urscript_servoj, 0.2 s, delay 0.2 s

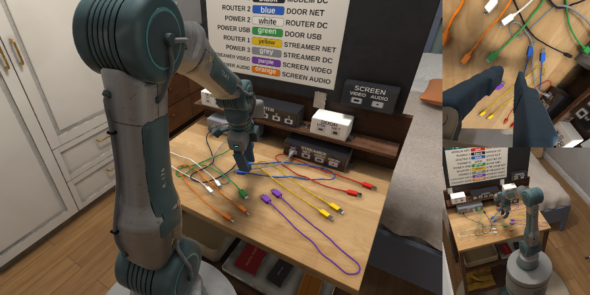R joints 1 2 128 -5 35 90, 462 -22 110, 26 -6 -97, 97 5 25, 26. Torso joints 22. Base. Camera -217 -268 645, 74 37 -56, 42 -91 -5
servoj([0.0198, 0.0345, 2.2304, -0.0903, 0.6177, 1.5716])
rq_move(183)
set_torso([0.022])
set_base([0.000, 0.000, 0.0000])

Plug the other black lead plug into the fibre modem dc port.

servoj([0.0917, 0.1311, 1.9765, 0.0767, 0.8274, 0.9502])
set_base([0.000, 0.000, -0.0001])
